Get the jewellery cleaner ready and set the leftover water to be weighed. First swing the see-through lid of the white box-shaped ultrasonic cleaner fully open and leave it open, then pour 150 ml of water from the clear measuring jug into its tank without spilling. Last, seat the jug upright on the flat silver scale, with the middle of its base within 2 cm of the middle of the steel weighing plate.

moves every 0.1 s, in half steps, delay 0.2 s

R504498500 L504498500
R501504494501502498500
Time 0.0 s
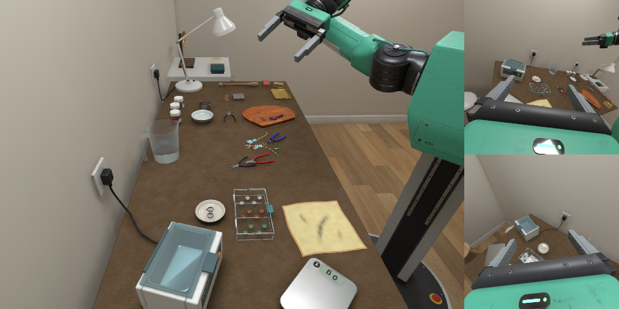C536 R529549427431551449432479570110e576550543 L603575339410519539534478591110e694648314

R498514481502506496497
R491528464501512494500
R487540451502516492500 L501500498
R488536453504516493497
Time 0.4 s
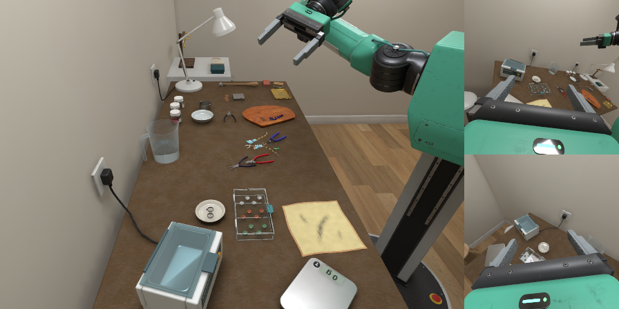C536 R528551425431553451434480572107e572549541 L604575339410519539534478591110e694648314

R494524468503510495500
R498514486499508497500
R500512496497508496500e451568450
R500512491499506497500e459550452 Le500500500
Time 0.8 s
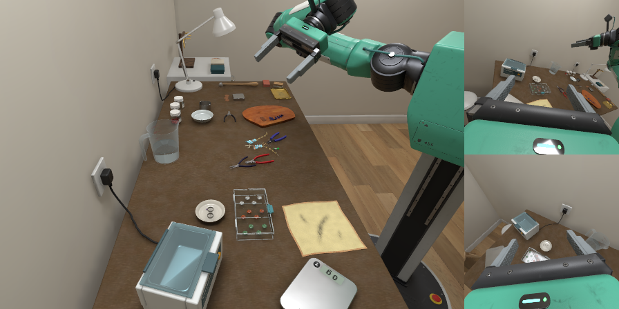C536 R525558416429557458440482578104e549559525 L603576338410519539534477591110e694648314

R499510484501504498500e461536449
R499508479503504499500e459532443
R499512479502506496500e466524451
R499512484499506497500e475526456
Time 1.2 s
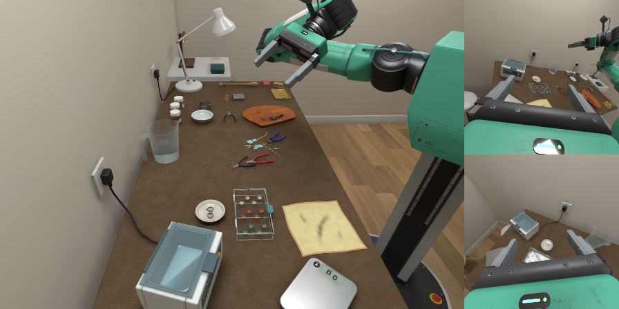C536 R525561413429559461443484581104e539570515 L604575339410519539534478591110e694648314

R500510487501506498497e476524459
R495526470501510494500e467534434
R486546444501520489500e455530403
R481562423501526485497e455520394
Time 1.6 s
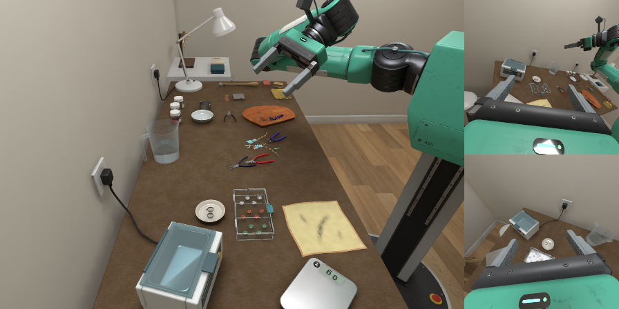C536 R523565410429561466447485583101e533575505 L603575339410519539534478591110e694648314

R483562419501528485494e463502405
R485562425500526487500e474494415
R485562427500526487497e479488418
R485564425498528486500e481484423
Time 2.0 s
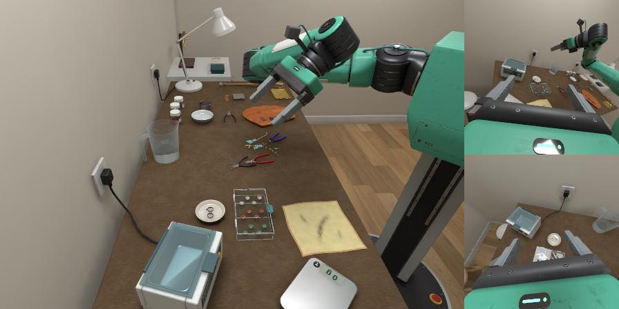C536 R519578393431569480462489592095e525579484 L603576338410519539534478591110e694648314

R483562424497528485497e486478421
R482564421497528485500e489472425
R483562424497526485497e493470425
R485562425496526487500e497470422
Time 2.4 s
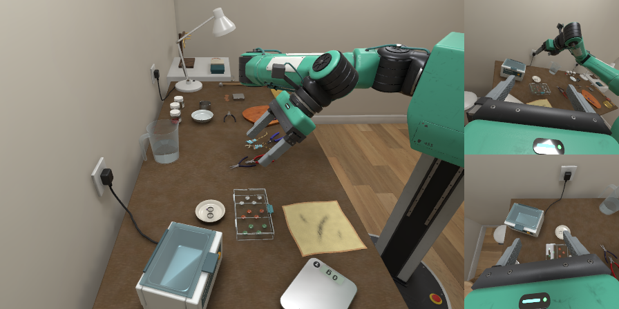C536 R514593377436576493482493598089e521575467 L603575339410519539534478591110e693648313

R485564425494528486497e501486420
R484562422494528486500
R485564420494526486497
R482566426494526486500
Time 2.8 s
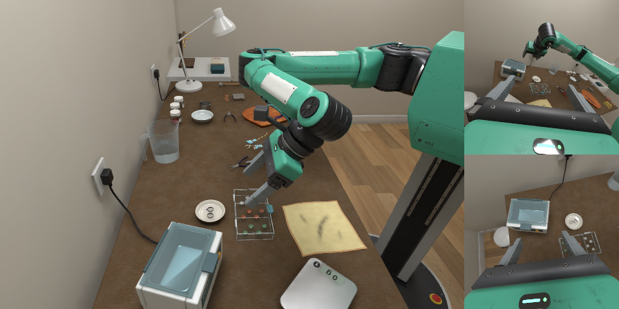C536 R510607360444583504503497600083e520570450 L604575339410519539534478591110e694648314

R479572431493526487500
R476574450494520490500
R475570474495510493500
R478556491496504495500 L503498504
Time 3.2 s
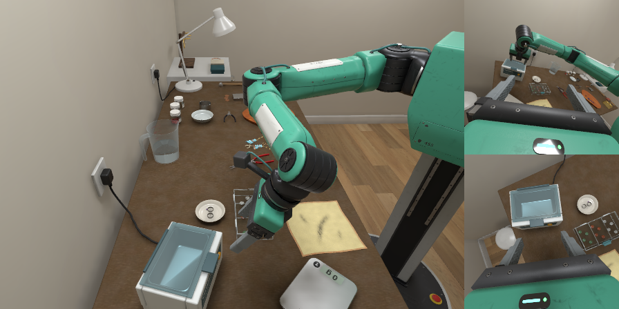C536 R505622344453588512522499598080e523576432 L603575338410519539534478591110e694648314

R481542502
R489522503
R498508504
hold
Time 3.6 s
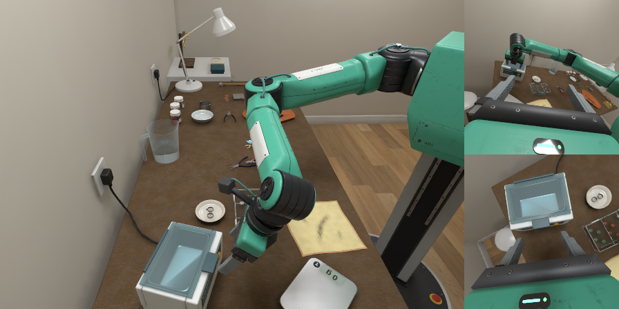C536 R501633342456589512525500597080e525582428 L604575339410519539534478591110e694648314

hold
hold
R502498501
hold
R504496502
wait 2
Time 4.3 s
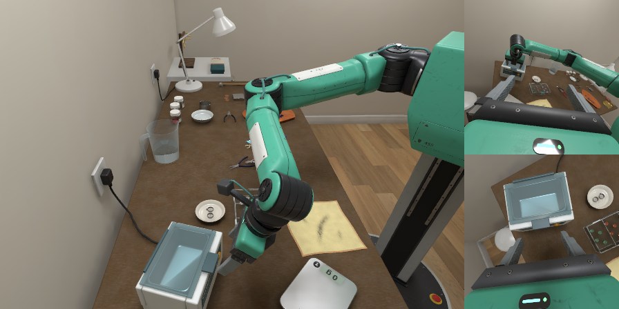C536 R500634342456589511525500597080e525583429 L603575339410519539534478591110e694648314

R502498501500500500497
R495508502500500500496
R489520503500500500497
R483530507
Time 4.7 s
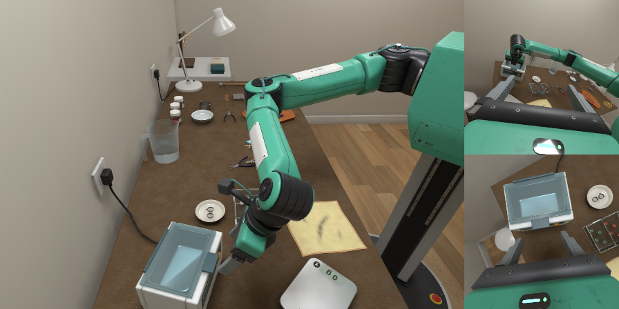C536 R501634342456589511525500597077e525583429 L604575339410519539534478591110e694648314

R480534508500500500497
R483530507
R486524506499500502497
R488522505
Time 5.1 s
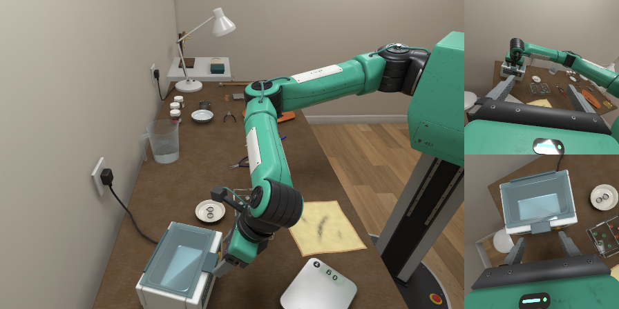C536 R497639343456589512525500597071e525585429 L604575339410519539534478591110e694648314

R491522504500500500497
R492518503
R495514502
R497506501
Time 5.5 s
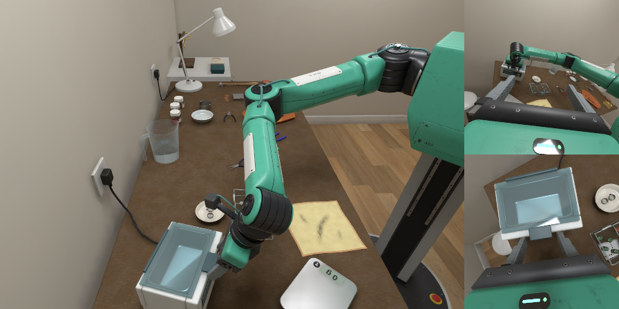C536 R494645344456589511525500597065e525588430 L604575339410519539534478591110e694648314

hold
R502498501
R504498502500500500497
hold
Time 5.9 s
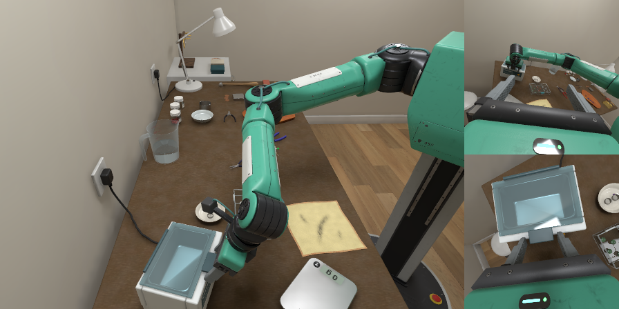C536 R492648344456589512525500597065e525589430 L603575339410519539534478591110e694648314

hold
R502498501500500500497
hold
R502498501499500502497
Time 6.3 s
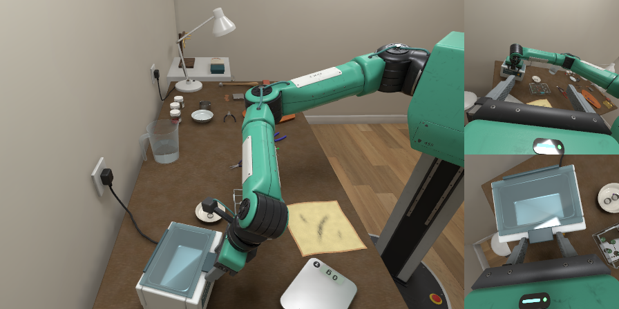C536 R493648344456589512525500597062e525589430 L603575339410519539534478591110e694648314

hold
R502496501500500500497
R502496501
R502498501500500500497
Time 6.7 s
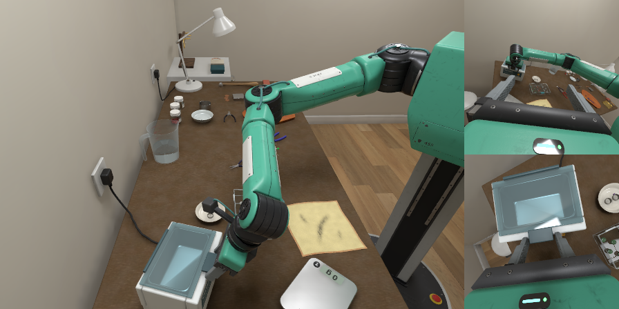C536 R493648344456589511525500597056e525589430 L603575339410519539534478591110e694648314

hold
R504498502500500500497
hold
hold
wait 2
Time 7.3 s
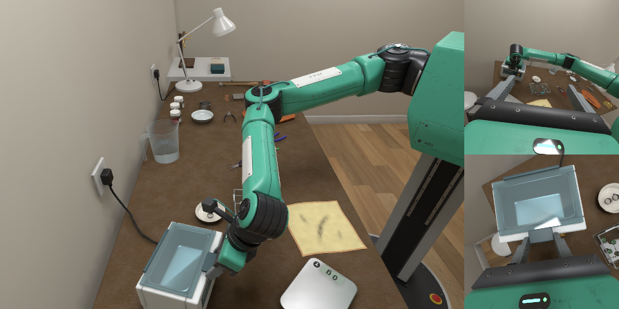C536 R492648344456589511525500597050e525589430 L603575339410519539534478591110e694648314

R502490501
R501482503
R501474503501500503500
R499472502501500503496
R496464503501500503508
R493454505
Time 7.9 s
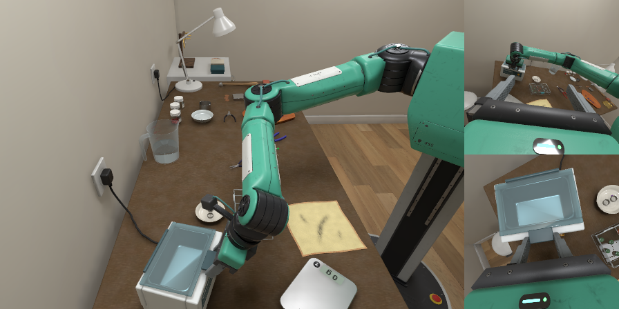C536 R492646344456589511525500597050e525587430 L603575339410519539534478591110e694648314

R486446506502502505500e496468498
R480440508e496468498
R473440509502500505500
R470444510502500505500
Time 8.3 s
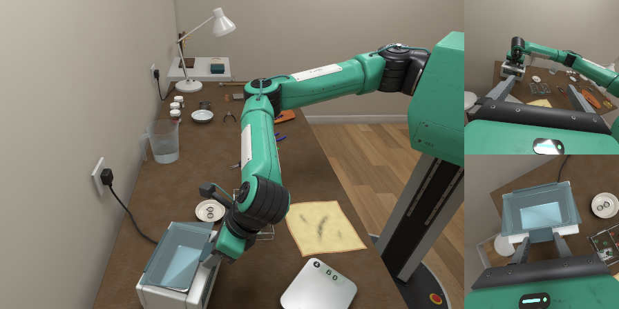C536 R491637344454588512525500597050e524583431 L604575338410519539534478591110e694648314

R464446513
R460452513500502504500
R454454515502502505500
R453460517502502505500
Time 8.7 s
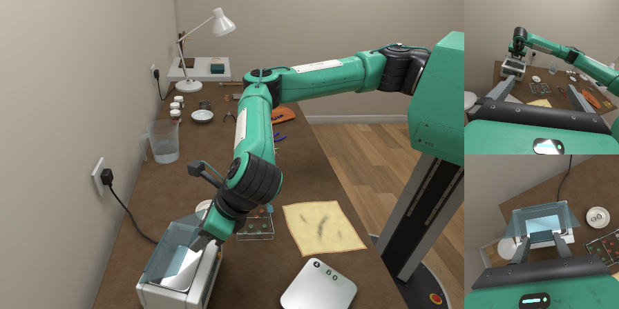C536 R484625346452587512524500597050e523577432 L604575339410519539534478591110e694648314

R449466517502502505500
R446470517502502505500
R446476517502500505500
R444482517
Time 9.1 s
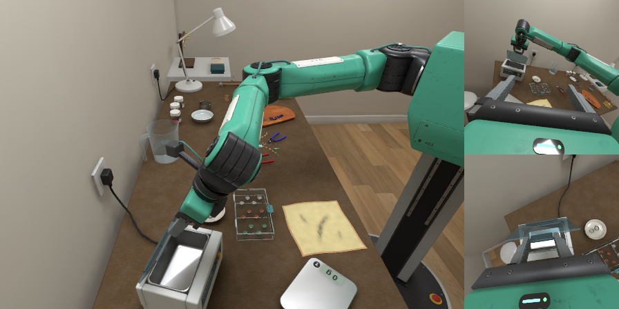C536 R473616349449585513525500597050e523573432 L603575338410519539534478591110e694648314

R443488518500500504500
R443492518502500505500
R449498517502500505500
R457500514
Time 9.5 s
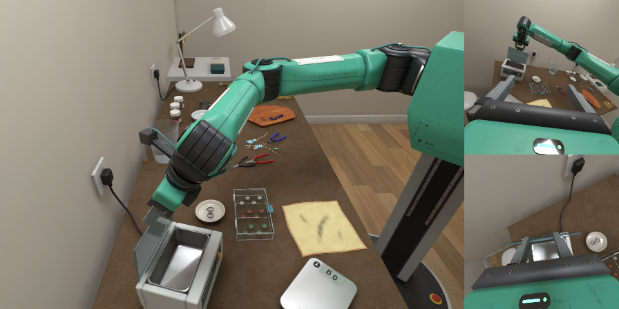C536 R460613352447584513525500597050e523571432 L603575339410519539534478591110e694648314

R469502511501500503500
R480500508501500503500
R493498505
R501498503
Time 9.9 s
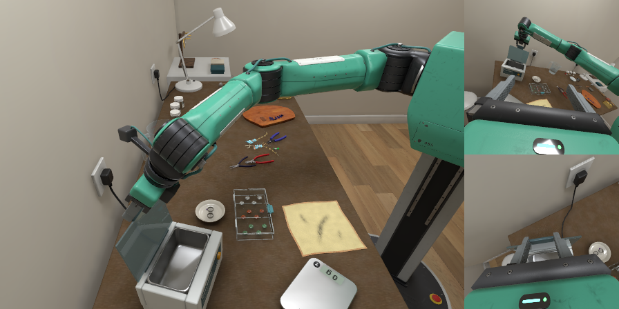C536 R450613355446583514525500597050e523571430 L603575339410519539534478591110e694648314

hold
hold
R502498501502500501520
hold
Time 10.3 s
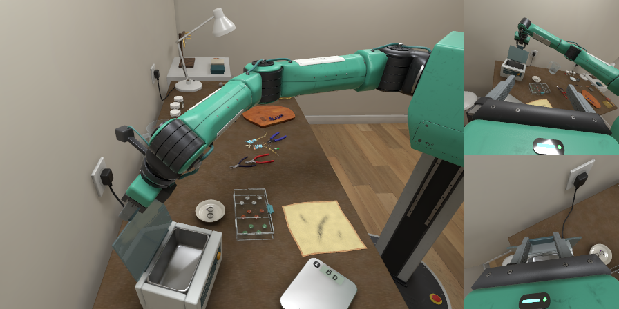C536 R449614355445582514525500597050e523571430 L604575339410519539534478591110e694648314

hold
R504498500
R507494499
R514482498
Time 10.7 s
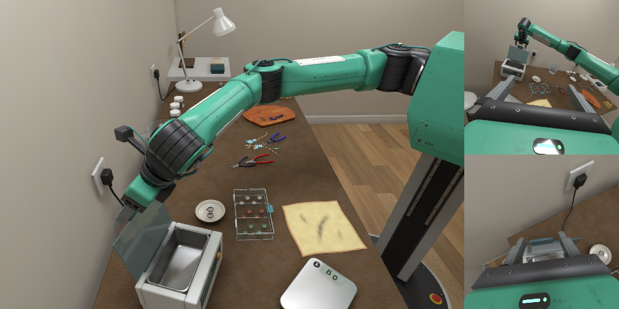C536 R449614356445582515525500597070e523571430 L603575339410519539534478591110e694648314

R522466496
R532448494499500502500
R538436504501502503500
R524448541502508510500
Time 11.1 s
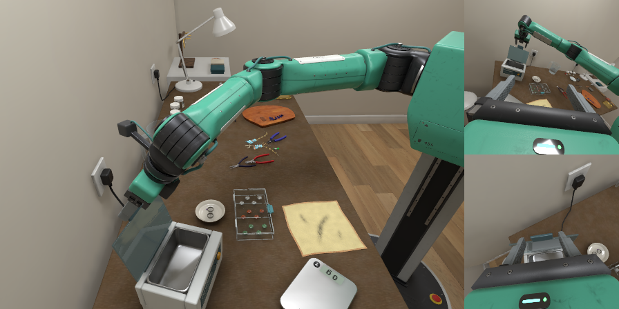C536 R452609355445582515525500597070e523570430 L603575339410519539534478591110e694648314

R503470582505514516500
R487490608508518520500
R480502613510520521500
R478510613510520521500
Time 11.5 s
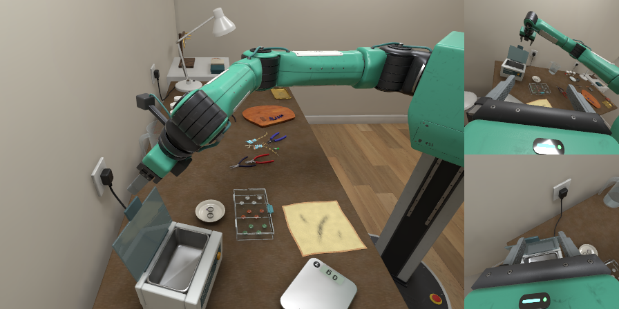C536 R455600366439576521532500595070e521566440 L604575339410519539534478591110e694648314

R478514608511518519497e499506564
R479524606513518518497e501508559
R479532602511516517497e501512550
R478542596510516516500
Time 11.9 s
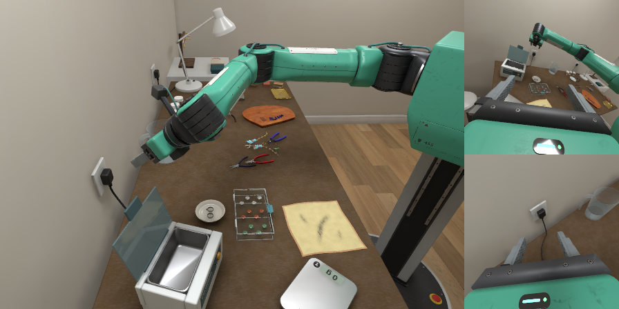C536 R450602387432566533544499590067e520567456 L603575339410519539534478591110e694648314

R478548592511514514497
R480556588512514513500
R480560584512514513497
R480562584510514512500
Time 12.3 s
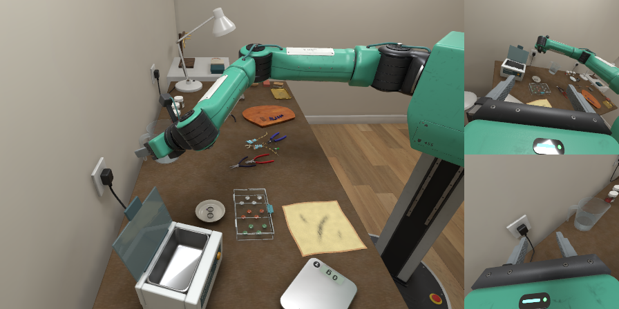C536 R444613411430553548555498584061e521571468 L603575339410519539534478591110e694648314

R481562580510512512497
R479562581510512512500
R480562579510512512497
R481564582510512512500
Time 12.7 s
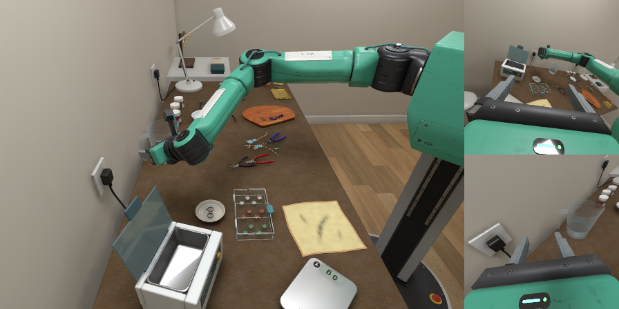C536 R439628430431542559563497577055e522577474 L603575339410519539534478591110e694648314

R482560579511512510497
R483556572511512510500
R488546559510510507497
R492532543506506505500e499516484
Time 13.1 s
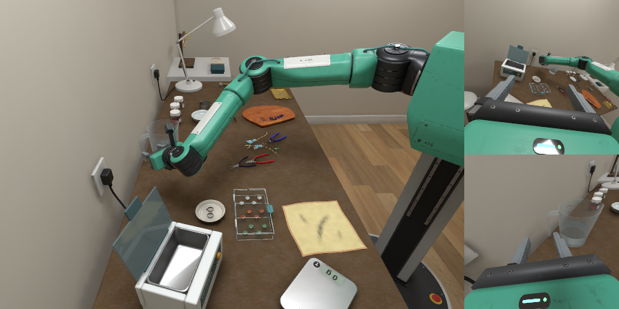C536 R434642447434532568571496571049e523583476 L603575339410519539534478591110e694648314

R494520529503504504500e497504483
R499506515
hold
R504498500500500500500
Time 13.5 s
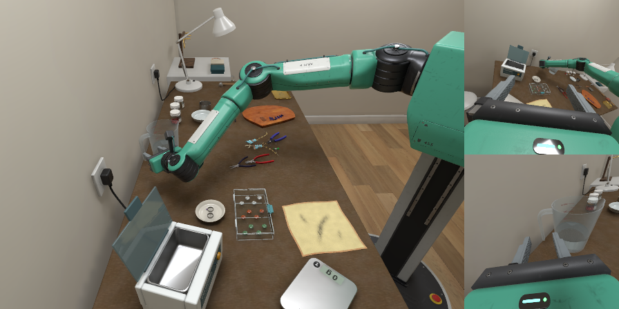C536 R431649456436526572574496567046e523587473 L603575339410519539534478591110e694648314

R503498499502500501497
hold
R503496499500500500500
hold
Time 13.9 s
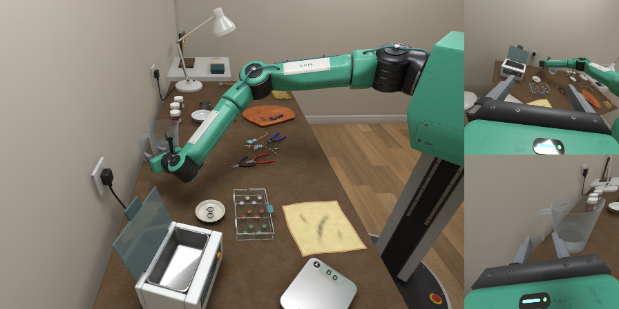C536 R431649456436525573574496567043e523587473 L603575339410519539534478591110e694648314

hold
R504496500
R504494500
hold
hold
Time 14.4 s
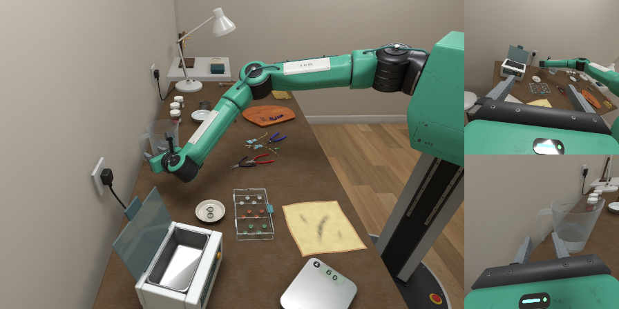C536 R431649456436526573574496567043e523587473 L603575339410519539534478591110e694648314

hold
R493500510500500500495
R482504522500500500486
R473508531
R466510536e498502479
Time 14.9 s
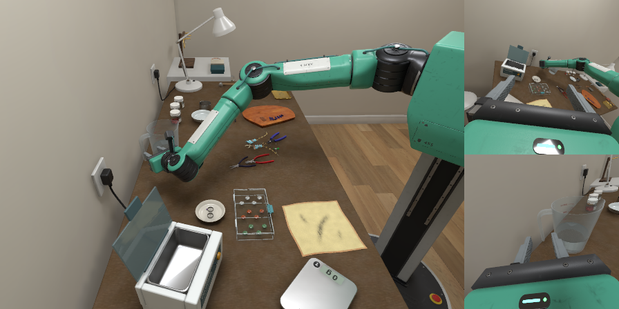C536 R430649457436526572574496567038e523587473 L603575339410519539534478591110e694648314

R468508536e498500479
R473504531e498508481
R476508528
R478508529
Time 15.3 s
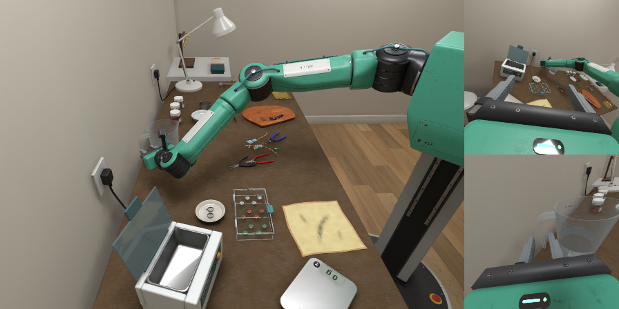C536 R423651464436526573574496567029e523588470 L603575339410519539534478591110e694648314

R482506527
R486502520
R493500510
R501496503
